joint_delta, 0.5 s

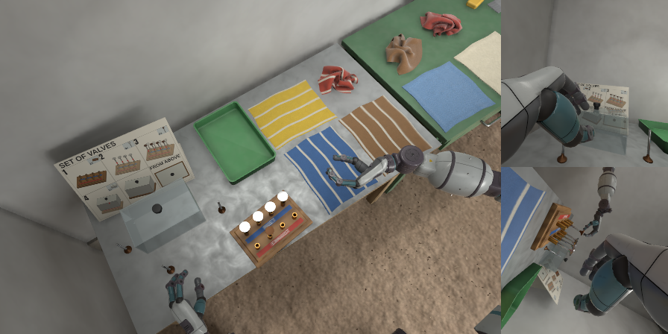R joints 91 69 -60 106 -14 31 2, 798 -222 174, 88 47 -1, -47 88 0, 41, tips 21 27 153, 30 88 155, 6 89 154. L joints 37 54 7 120 26 -28 69, 773 408 169, 76 -45 -47, -64 -42 -64, 34, tips 21 -31 153, 30 -85 154, 6 -85 155. Torso joints 292. Base. Camera 526 261 1268, 37 -20 -91, -58 -81 -6

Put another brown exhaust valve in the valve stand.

R499500500500500500499501t500500500 L513423541442560474593499t500500500m500500500 B500500500
